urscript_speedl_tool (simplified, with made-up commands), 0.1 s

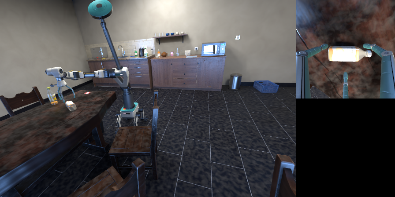R -897 501 1277, -2 100 -3, -23 3 97, 135, tips 0 -74 199, 64 37 200, -64 37 199. Base. Camera 1375, -4 41 91, 100 9 0

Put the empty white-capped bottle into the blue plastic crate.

speedl(in_tool([-0.008, -0.005, 0.006, 0.00, 0.00, 0.00]), a=5)
rq_move(58)
set_thumb([0.000, 0.000, 0.000])
set_index([0.000, 0.000, 0.000])
set_middle([0.000, 0.000, 0.000])
set_base([0.000, 0.000, 0.00])
